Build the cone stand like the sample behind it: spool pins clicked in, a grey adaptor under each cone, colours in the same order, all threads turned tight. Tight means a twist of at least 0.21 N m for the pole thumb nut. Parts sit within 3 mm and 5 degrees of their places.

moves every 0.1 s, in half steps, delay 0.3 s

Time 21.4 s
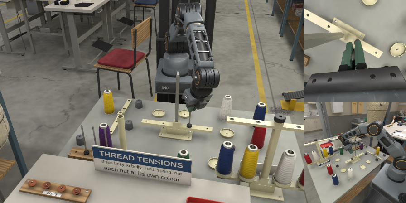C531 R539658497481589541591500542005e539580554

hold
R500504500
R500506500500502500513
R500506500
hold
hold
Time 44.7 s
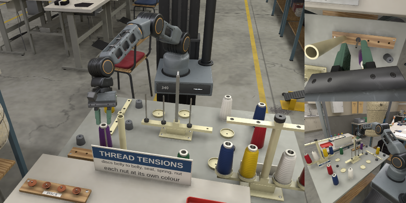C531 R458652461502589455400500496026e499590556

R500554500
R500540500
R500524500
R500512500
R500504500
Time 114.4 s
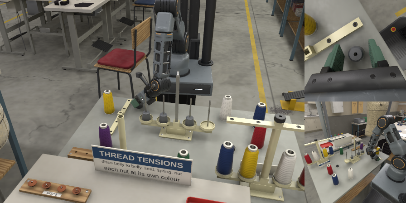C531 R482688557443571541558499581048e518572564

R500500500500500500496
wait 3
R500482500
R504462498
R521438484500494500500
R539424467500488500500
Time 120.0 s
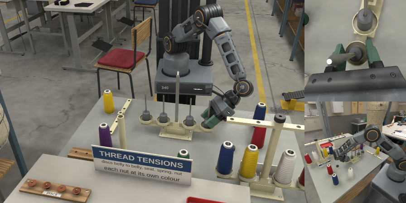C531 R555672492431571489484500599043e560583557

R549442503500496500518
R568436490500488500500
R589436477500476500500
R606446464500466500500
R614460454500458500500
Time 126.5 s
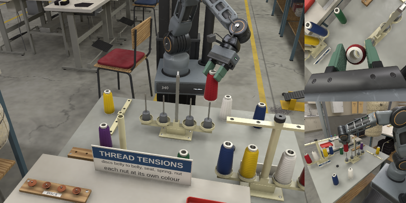C531 R555622491446571455436500577042e547559585

R500574500
R500578500
R500574500
R500568500
R502552501
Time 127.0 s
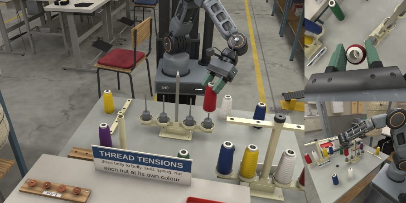C531 R555637491446571455436500577042e549563579

R499536502
R499524502
R500516500500500500510
R500508500
hold
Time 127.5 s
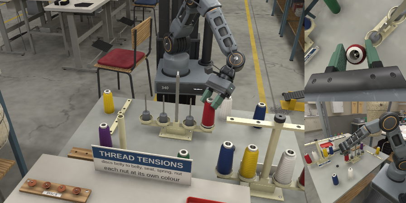C531 R555652491446571455436500577042e552566574

hold
hold
hold
R509488508
R519474515
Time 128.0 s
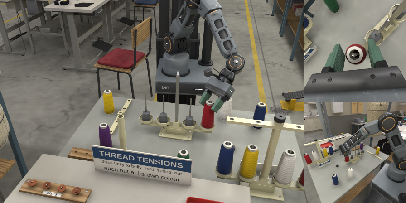C531 R555654491446571455436500577052e552567574

R528460523
R534454529500500500510
R540450539
R545456551
R552478571
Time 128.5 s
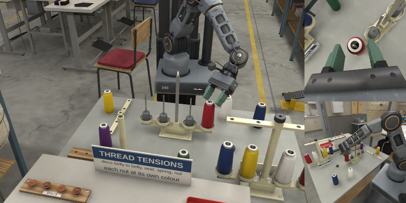C531 R561646495446571455436500577052e552564579

R561504588
R564528594
R560544589
R545558570
R531564547
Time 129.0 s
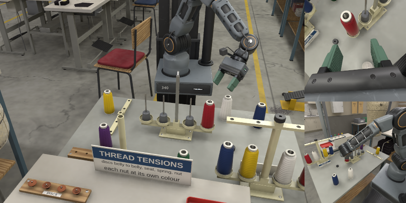C531 R576643515446571455436500577062e555560589

R514556524
R504538509
R501520503
hold
hold
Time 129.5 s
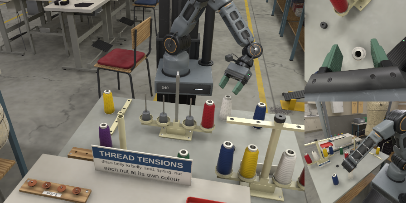C531 R583656527445571455436500577062e562563589

hold
R499512497
R499526497
R500542500
R500550500
R500544500
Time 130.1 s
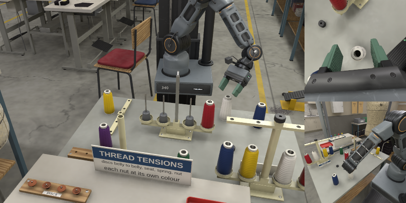C531 R583659527446571455436500577062e564564587

R500528500
R499512502
hold
hold
R500500500500500500477
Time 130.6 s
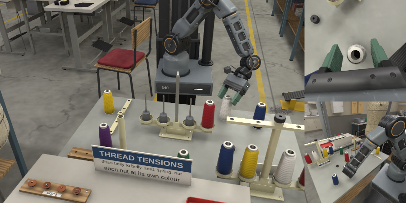C531 R583669527446571455436500577062e568568583

hold
hold
hold
hold
hold
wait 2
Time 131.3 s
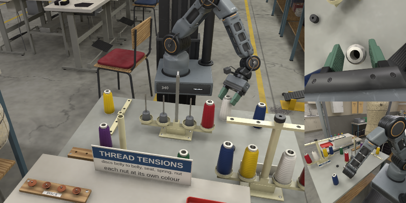C531 R583669527446571455436500577046e568568583

hold
R500500500500500500496
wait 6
R500480500
R495456497
R480424486
R460402473
R440392459
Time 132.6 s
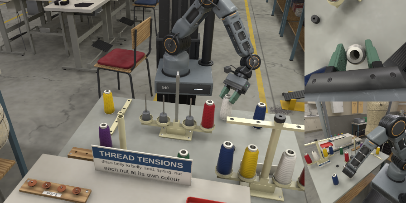C531 R582665526446571455436500577042e566566585

R427396451
R421404445
R419408444
R417410443
R415412440
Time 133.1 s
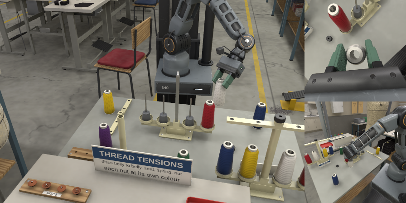C531 R567638515446571456436500577042e548557594

R415420440
R419434444
R435462453
R451492465
R473516478
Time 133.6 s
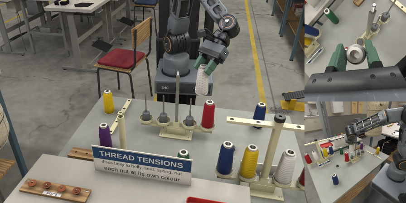C531 R544617500446571456436500577042e540555597

R492526491
R500522500
hold
R500500500
hold
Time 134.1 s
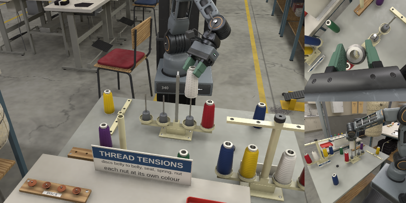C531 R537619495446571455436500577042e539556594

R500502500
R500510500
R500518500
R500532500
R500546500
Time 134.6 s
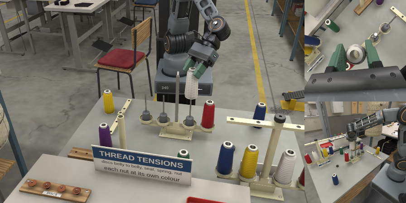C531 R537620495446571455436500577042e539556593

R500566500
R500582500
R500590500
R500588500
R500570500
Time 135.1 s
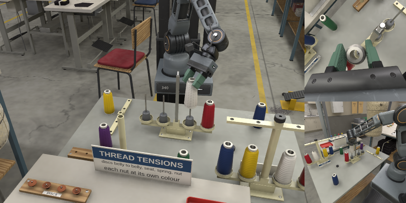C531 R537632495446571455436500577042e540557590

R502550501
R502532501
R500522500500500500510
hold
R499502502
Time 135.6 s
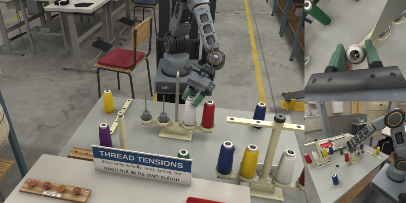C531 R537652495446571455436500577042e544562579

hold
R500500500
hold
hold
hold
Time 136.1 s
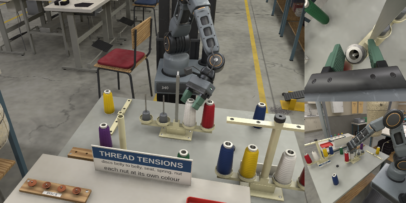C531 R537653495446571455436500577052e544562578

R509486508
R521472516
R531458527500502500500
R536450530501508498510
R546454533505530491500
R556464534508554486500
R570482535509580480500
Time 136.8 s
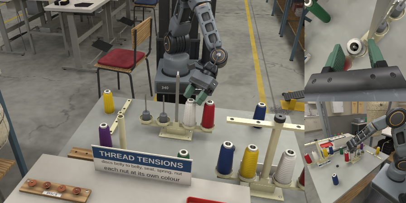C531 R542647499445571456437500578052e544559585

R579498536508596474500
R585508533503604474500
R588512527499606478500
R588514523496608484500
R590516519497608489500
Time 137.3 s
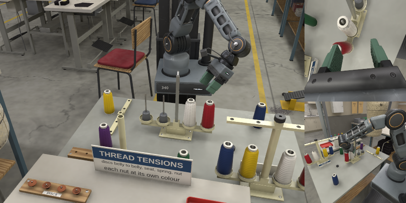C531 R560641508443582497496501600062e552565577

R595518515499608495500
R597518512501608498500
R597518507508608502500
R598518505517608503500
R600522502525606501500
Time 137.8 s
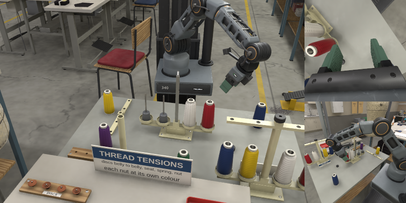C531 R584644514472588539581500558062e559576565

R599524499527602497500
R588532495527590493500
R571540492524574491500
R543540493516548493500
R518536497507522495500
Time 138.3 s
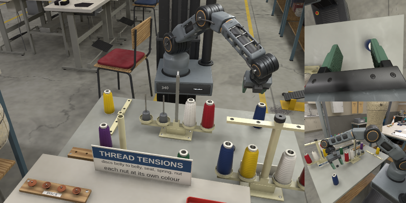C531 R611649515520578559595500468062e562585557

R505522499
hold
hold
hold
R498512499
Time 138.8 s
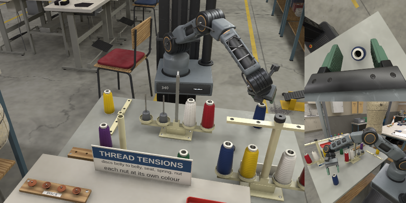C531 R619657515541570558582500442062e562588555

R500526500
R500544500
R500552500
R500544500500502500500
R500528500
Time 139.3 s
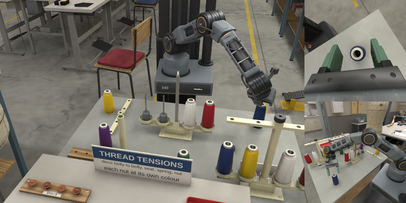C531 R619662514541571558582500442062e563590554

R500514500
hold
hold
R499498502500500500477
hold
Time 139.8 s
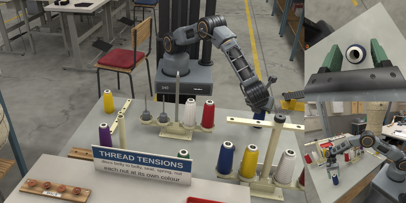C531 R619670514541571557581500442062e564593552

R500500500
hold
hold
hold
hold
hold
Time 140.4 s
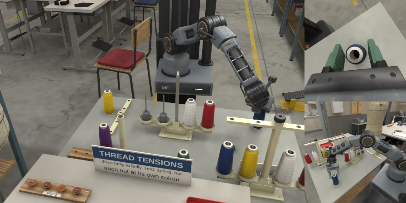C531 R619670514541571557581500442043e564593552

R498480499500500500496
R493458500
R468436503500508500500
R441422506499516502500
R414418506497524501500
R397424508499528502500
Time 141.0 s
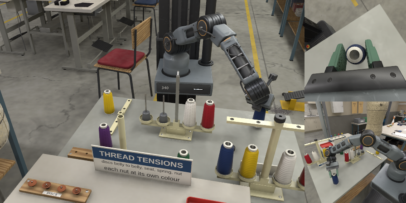C531 R618664515542571557581500441042e561588554

R387432509500530500500
R383436507500532500500
R381440506501532503500
R380442505501532503500
R378444504499532502500
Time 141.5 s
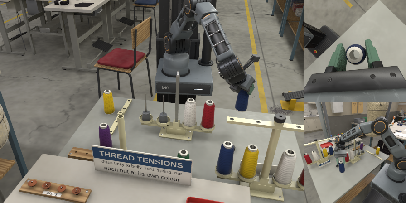C531 R592644516554571544564499423042e543568569

R377446501500534500500
R376448498502534501500
R377450494502534501500
R376454491500534500500
R373456488500534500500
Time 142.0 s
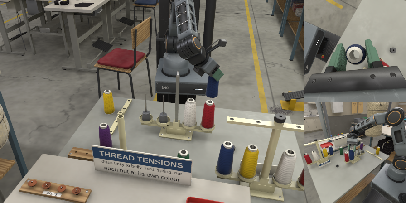C531 R560629517565572525537499407042e530559584

R369460483500536500500
R370466478500536500500
R368474473501536498500
R373482469501534498500
R391500470499530497500
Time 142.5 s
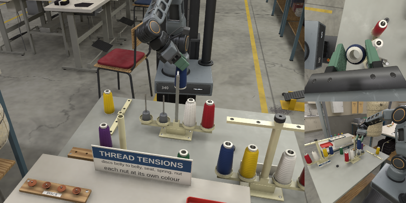C531 R526617514570572503505500400042e521558588

R415516475498524499500
R450528483500514500500
R477532492500506500500
R495522497
hold
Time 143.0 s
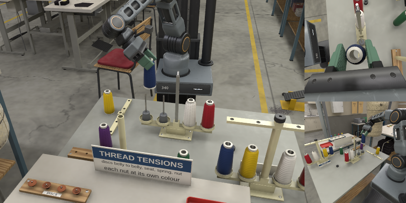C531 R498616507569570485479500402042e511563582

R500500500
hold
R498500499
R498508499
R500518500
R500532500
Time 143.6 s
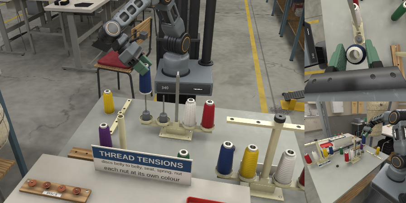C531 R497620506569570484478500403042e510563582

R500546500
R500568500
R500584500
R500590500
R500586500
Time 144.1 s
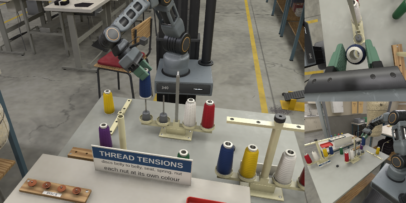C531 R497628506569570484478500403042e508565579

R500570500
R500550500
R500532500
R500522500500500500510
R500510500
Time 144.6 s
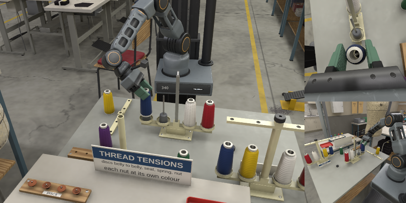C531 R497650506569570484478500403042e504570573

hold
hold
hold
hold
R489488503
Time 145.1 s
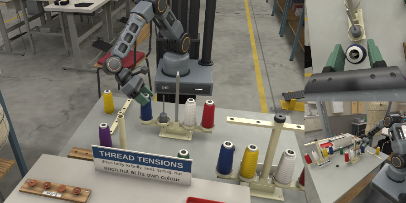C531 R497654506569570484478500403052e503571572

R475476507
R465462510
R456454512500502500510
R450450522502508501500
R441456535502514501500
R428474553500522500500
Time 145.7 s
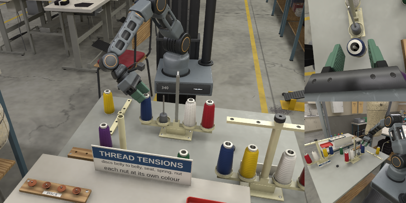C531 R491648508569570484477500403052e502570575

R416494570500530500500
R413510579500534500500
R415520580500536500500
R418532580500536500500
R421542577500534500500
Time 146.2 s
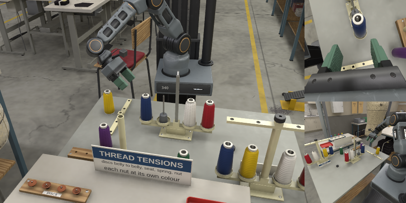C531 R472641521565570471459500409062e497567586

R437552561502528501500
R457556540502520501500
R476550521
R492536509500504500500
R499520502
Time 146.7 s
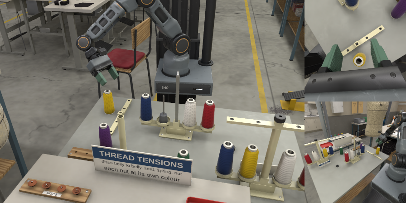C531 R452651540553570453434500425062e489569594

hold
hold
hold
R500510500
R500524500
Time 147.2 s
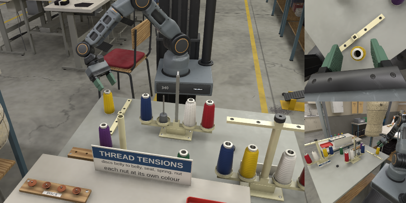C531 R450657542552570451432500427062e487571593

R500542500
R501552498
R501544498
R500528500
R502514501501500503500
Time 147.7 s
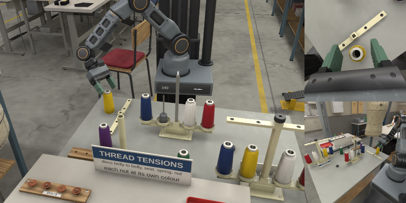C531 R450665542552570451432500427062e483575592

R500504500
R500500500500500500500
R500500500500500500477
R500500500
hold
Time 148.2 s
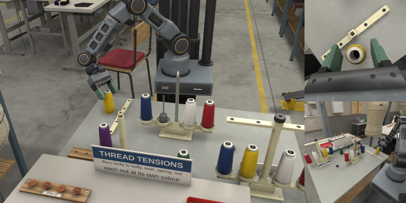C531 R450669542551571452432500427062e482576591

hold
hold
hold
hold
R500500500500500500495
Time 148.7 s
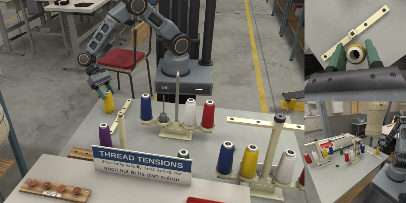C531 R450669542551571452432500427042e482576591

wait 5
R500482500
R503462499
R518436492
R536416481
R555408469502500501500
R570412462
R579418455502500501500
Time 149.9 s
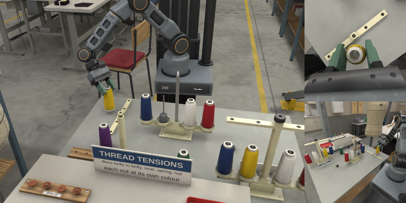C531 R453659541551571452432500427042e490569593

R582420453502500501500
R583424451502500501500
R584428449
R585432447500500500500
R587434444
